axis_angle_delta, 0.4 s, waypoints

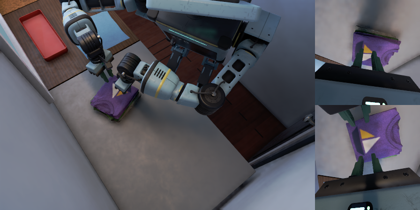R 420 -255 907, 2 24 -97, 100 -10 0, 24. L 432 -154 905, -2 -18 -98, 100 -9 0, 24. Base. Camera 833 185 1827, -39 -18 -90, -47 88 2

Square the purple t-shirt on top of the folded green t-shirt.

right position: 0.1 0.0 0.0; rotation: -0.91 0.39 -0.15 0.1
left position: 0.1 0.0 0.1; rotation: -0.14 -0.96 0.26 0.1
base: 0.0 0.0 0.0
